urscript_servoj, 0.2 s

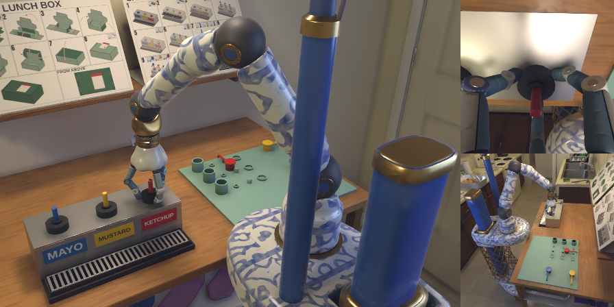R joints -66 26 -36 112 21 48 138, 393 250 127, -1 1 -100, -50 -87 -1, 45, tips 0 -32 147, 27 14 146, -25 15 146. Torso joints 578. Base. Camera -550 630 790, 73 -49 -47, -54 -84 2
servoj([-1.1519, 0.4462, -0.6271, 1.9614, 0.3619, 0.8442, 2.4159])
rq_move(174)
set_thumb([0.000, -0.032, 0.147])
set_index([0.027, 0.014, 0.146])
set_middle([-0.025, 0.015, 0.146])
set_torso([0.578])
set_base([0.000, 0.000, 0.0000])

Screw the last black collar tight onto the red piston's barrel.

servoj([-1.2197, 0.4759, -0.7217, 1.9605, 0.4294, 0.8629, 2.7910])
rq_move(201)
set_thumb([0.000, -0.020, 0.143])
set_index([0.011, 0.008, 0.140])
set_middle([-0.014, 0.005, 0.141])
